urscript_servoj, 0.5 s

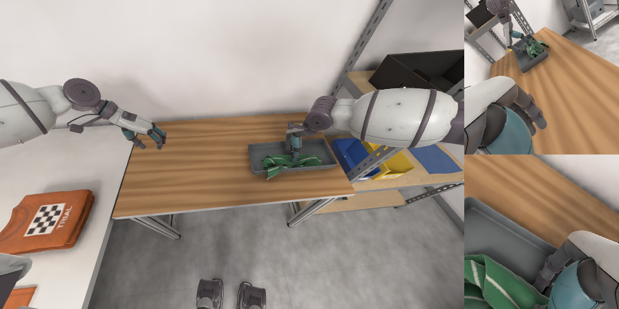R joints 110 50 -113 107 71 -59 53, 633 -204 830, -42 -8 -90, 89 18 -43, 18, tips 21 33 154, 30 71 155, 5 71 156. L joints 89 82 -82 110 115 -55 -65, 548 388 914, 1 0 -100, -20 98 0, 45, tips 21 -25 153, 30 -90 154, 6 -90 154. Torso joints 481. Camera 187 9 1433, 57 7 -82, 13 -99 0
servoj([1.9269, 0.8732, -1.9698, 1.8722, 1.2306, -1.0376, 0.9229]) # right
rq_move(216) # right
set_thumb([0.021, 0.033, 0.154]) # right
set_index([0.030, 0.071, 0.155]) # right
set_middle([0.005, 0.071, 0.156]) # right
servoj([1.5481, 1.4332, -1.4377, 1.9205, 2.0152, -0.9577, -1.1321]) # left
rq_move(160) # left
set_thumb([0.021, -0.025, 0.153]) # left
set_index([0.030, -0.090, 0.154]) # left
set_middle([0.006, -0.090, 0.154]) # left
set_torso([0.481])

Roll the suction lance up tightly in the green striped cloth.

servoj([1.9271, 0.8731, -1.9696, 1.8719, 1.2318, -1.0376, 0.9223]) # right
rq_move(248) # right
set_thumb([0.024, 0.066, 0.143]) # right
set_index([0.029, 0.052, 0.147]) # right
set_middle([0.007, 0.059, 0.150]) # right
rq_move(159) # left
set_thumb([0.021, -0.025, 0.154]) # left
set_index([0.030, -0.091, 0.155]) # left
